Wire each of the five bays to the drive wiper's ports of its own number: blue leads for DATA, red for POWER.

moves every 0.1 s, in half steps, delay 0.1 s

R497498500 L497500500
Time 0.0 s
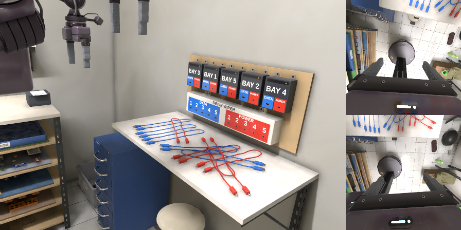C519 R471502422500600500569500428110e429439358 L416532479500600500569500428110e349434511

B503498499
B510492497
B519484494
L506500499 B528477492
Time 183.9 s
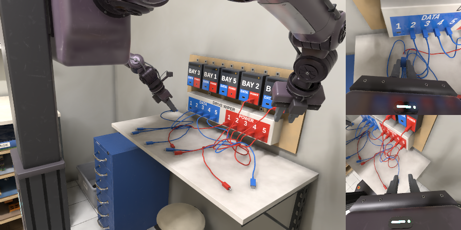C519 R579554420509579561599500486026e518476331 L505590547556578528545499411015e395509551

L512502504502480501500
L504502505
L500500503501498498500
hold
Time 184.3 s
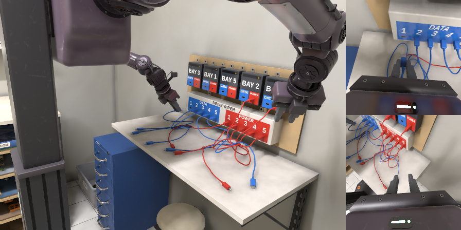C519 R579554420509579561599500486026e518476331 L508591548549578538560500420015e401513549

L499500502
hold
hold
hold
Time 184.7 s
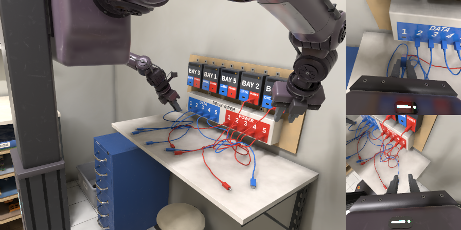C519 R579554420509579561599500486026e518476331 L509591549550578538560500420015e401513549

L511498516497500500500
L525498532
L535498537
L535498533
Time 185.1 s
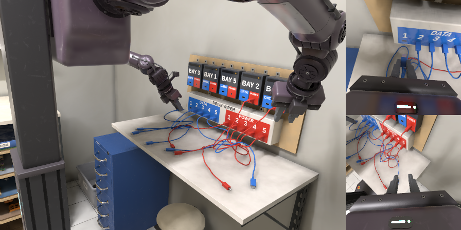C519 R579554420509579561599500486026e518476331 L512591552549579537560500420015e403514549

L528498522e533502500
L519498518
L513498513
L510498510
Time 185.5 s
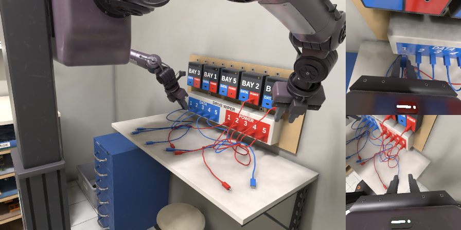C519 R579554420509579561599500486026e518476331 L519591558549579537560500420015e409515549

L510498510
L511498511
L515500514
L518500516
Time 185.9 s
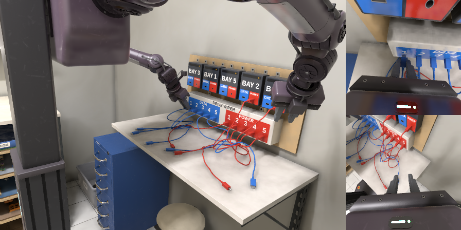C519 R579554420509579561599500486026e518476331 L520591559549579537560500420015e411515549

L518500516
hold
hold
L515500514
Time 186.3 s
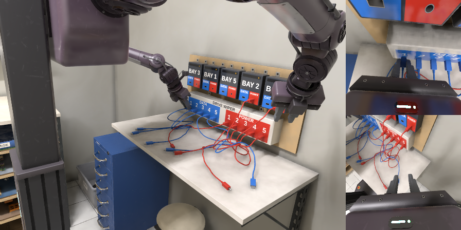C519 R579554420509579561599500486026e518477331 L522591560548579537560500420015e413516548

L516500515
L518500516
L515500517
L507500511
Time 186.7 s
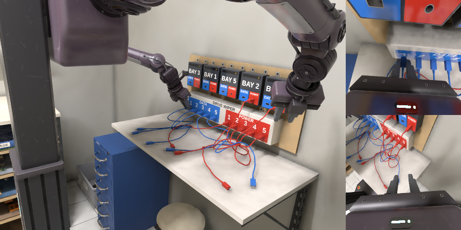C519 R579554420509579561599500486026e518477331 L522591560548580537560500420015e413516548

L498498503
L496498499
L494498498501500498500
L494498498
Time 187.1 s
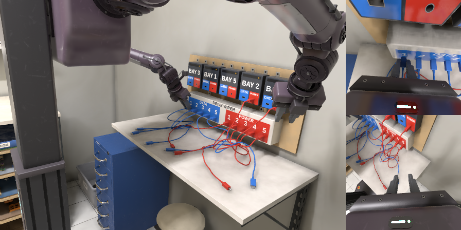C519 R580554421508579561599500486026e518477331 L522591560549579537560500420015e412516549

hold
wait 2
L494498498500500500512
hold
hold
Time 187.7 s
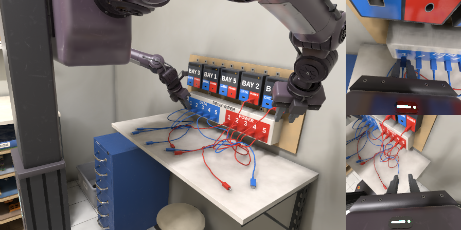C519 R579554420509579561599500486026e517476331 L522591560549579537560500420015e411516549

hold
hold
L497498500
hold
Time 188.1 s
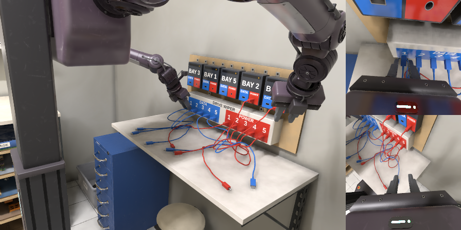C519 R579554420509579561599500486026e517476331 L521590559549579537560500420027e411515549

hold
hold
hold
L489488494500502500503
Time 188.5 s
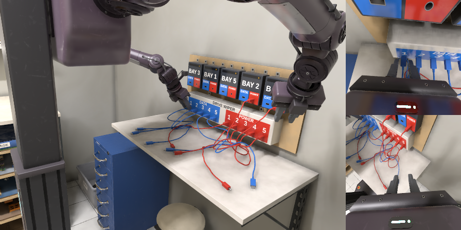C519 R579554420509579561599500486026e518476331 L521590559549579537560500420027e411515549

L480478490500504500500
L471474485500514500500
L468476480500528500500
L466488481500542500500
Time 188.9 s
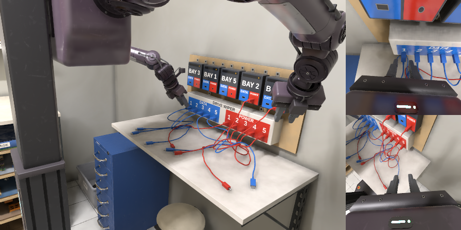C519 R579554420509579561599500486026e517476331 L517586557552579533554500416030e407513550

L468502483500552500500e460464512
L470508487498556499500
L471508488498556499500
L470510487500556500500
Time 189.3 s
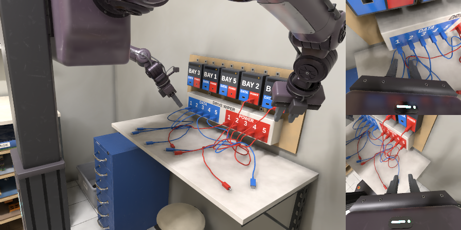C519 R579554420509579561599500486026e518476331 L511586554560579514522500403030e397506552

L471508485500558500500
L471508485500558500500
L469508484500556500500
L469508484500556500500
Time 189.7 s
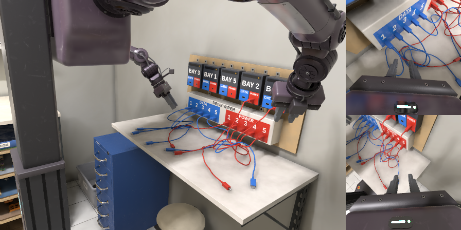C519 R579554420509579561599500486026e518476331 L504589550559579484473500404030e394502553

L471508485500556500500
L471508485500558500500
L471508485500558500500
L471508485500556500500e558490510
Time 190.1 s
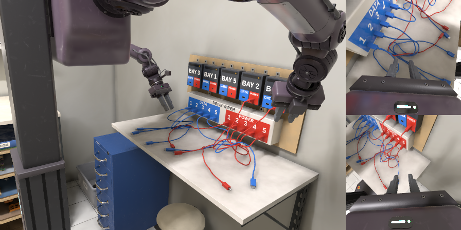C519 R579554420509579561599500486026e518476331 L499590547549579463439500420030e399501554

L469508484500556500500
L471508485500558500500
L469510484500558500500
L471508485502558501500
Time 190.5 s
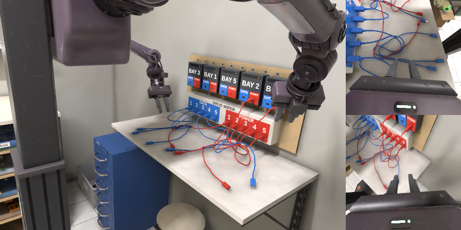C519 R579554420509579561599500486026e518476331 L492593544526579444409500459030e412499556

L469508484502556501500
L469508484500558500500
L469508484500558500500
L471508485500556500500e585482475
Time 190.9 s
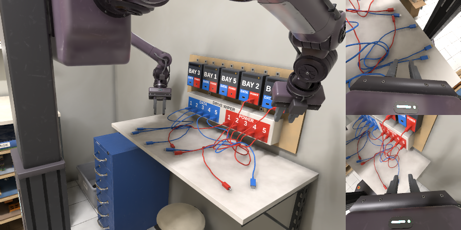C519 R579554420509579561599500486026e517476331 L485595541499579438400500501030e429497554

L471508485500556500500e580478471
L470508487501558498500
L468508485502558501500
L467508484502558501500
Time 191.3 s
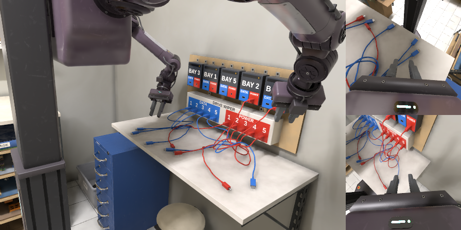C519 R579554420509579561599500486026e517476331 L480597538474579445410500544030e444493549

L468508483500556500500
L468508485500556500500
L468510485500556500500
L468508485500554500500
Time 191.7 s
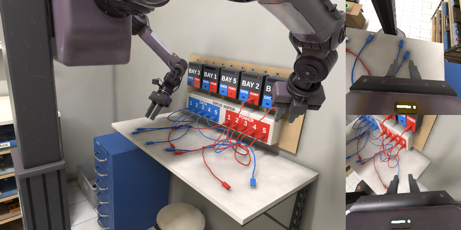C519 R579554420509579561599500486026e517476331 L474599535454579459433500574030e454491543

L471506488500550500500
L479506491500538500500
L488504493500522500500
L492500497500510500500
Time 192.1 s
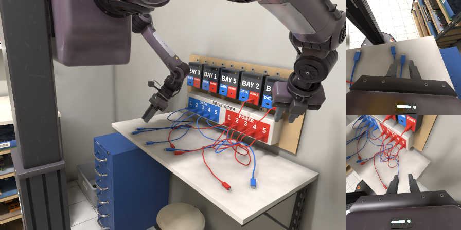C519 R579554420509579561599500486026e517476331 L469600532443579478464500593030e459489539

L496500499501504498500
hold
L496498499500500500500
hold
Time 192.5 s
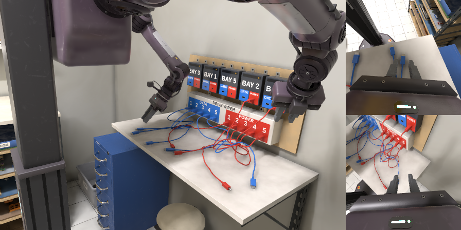C519 R579554420509579561599500486026e517476331 L468601532442579481469500595030e459488539

hold
L494510498499500502500
L490520497
L484534495498500503500
L481542492498500503500
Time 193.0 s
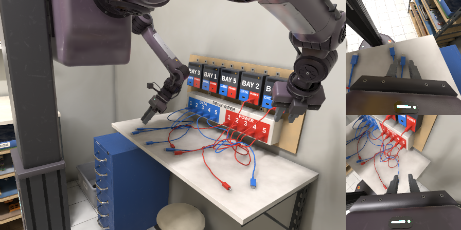C519 R579554420509579561599500486026e517476331 L467603531441578481469500595030e460490538

L484536495
L490522497500500503500
L494510498
hold
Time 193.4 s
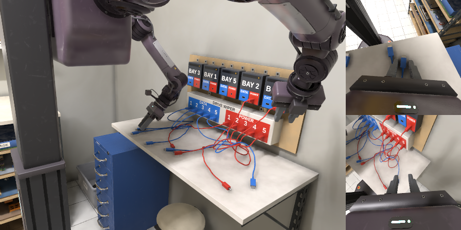C519 R579554420509579561599500486026e517476331 L465610531439577480469500595030e461497535

L496502499
hold
L496502499500500497470
hold
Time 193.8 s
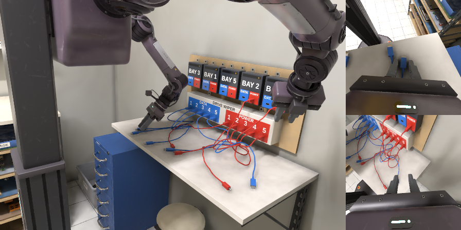C519 R579554420509579561599500486026e517476331 L465611530439576480469500595030e461497534

hold
hold
hold
hold
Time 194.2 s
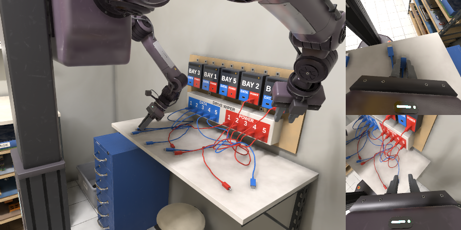C519 R579554420509579561599500486026e517476331 L465611530439577480469500595015e461497535

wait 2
L492490497500498500500
L486476495500492500500
L472462491500480500500
L455454486500466500500
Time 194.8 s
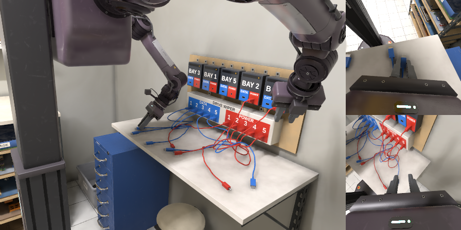C519 R579554420509579561599500486026e517476331 L464608530440577479467500594015e459495537

L445456480500454500500
L443462479497446500500
L465466483497442500500
L492468491500442500500
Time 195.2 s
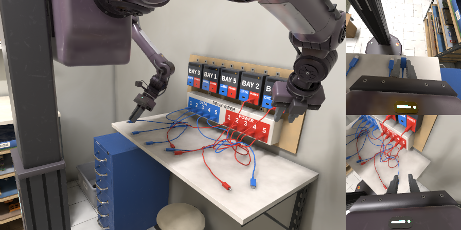C519 R579554420509579561599500486026e517476331 L453599526450577460438500578015e439488552

L517472498500444500500
L536474503500444500500
L546474506499444502500
L546474506498442499500
